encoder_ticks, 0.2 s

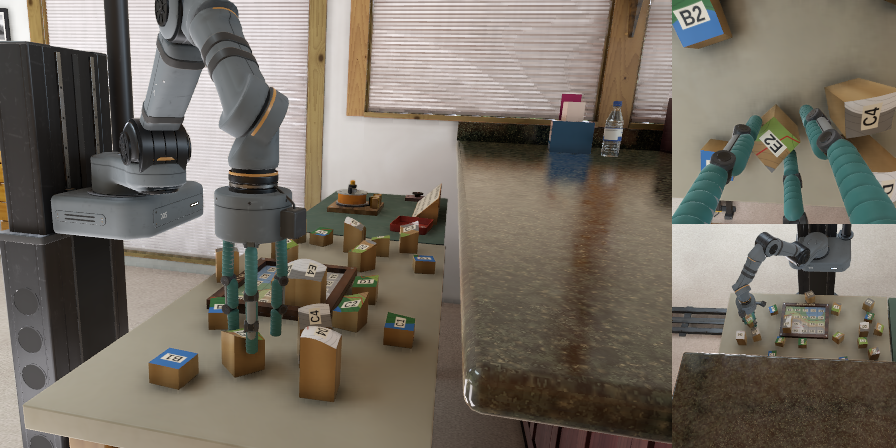R joints 35 5 34 100 -14 53 -11, 481 -336 50, 0 0 -100, 68 73 0, 52. Torso joints 677. Base. Camera 726 -951 361, -21 95 -23, 97 22 4
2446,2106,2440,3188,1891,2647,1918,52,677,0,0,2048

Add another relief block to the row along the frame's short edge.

2450,2096,2410,3205,1887,2662,1874,13,677,0,0,2048
